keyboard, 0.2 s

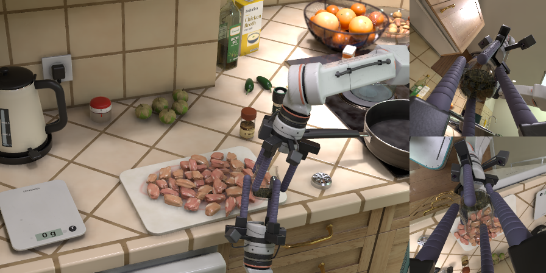R 180 922 1191, -27 96 -11, -56 -25 -79, 70. L 180 923 1189, 6 -85 53, 47 -44 -77, 66. Camera 1102, 3 56 83, 100 -5 0

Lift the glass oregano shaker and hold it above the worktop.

R> z20 L> a1 x10
